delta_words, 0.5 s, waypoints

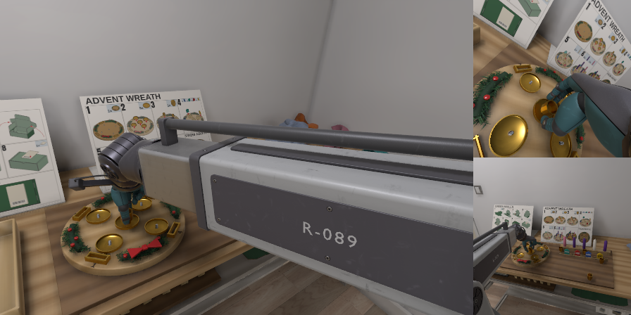R -230 424 524, 1 100 0, -38 1 92, 35, tips 15 23 122, 24 73 123, 6 73 123, -9 31 77, -18 32 68. Base. Camera 493, 4 43 90, 100 -10 0

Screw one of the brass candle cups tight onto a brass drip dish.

R right 2 away 2 ccw 54 tipleft 1 close 1t500500500i500500500m500500500r500500501l500501502 B500500500
